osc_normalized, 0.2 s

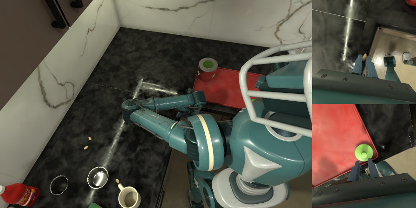R 316 -195 91, 0 0 -100, -65 -76 0, 24. L 325 219 10, 16 34 -93, -37 -85 -38, 12. Base. Camera -166 356 927, 54 -2 -84, -14 -99 -7

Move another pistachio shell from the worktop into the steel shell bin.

[0.000, 0.000, 0.000, 0.000, 0.000, 0.000, 0.57, 0.010, 0.018, 0.010, -0.165, 0.067, -0.003, 0.83, 0.000, 0.000, 0.000]
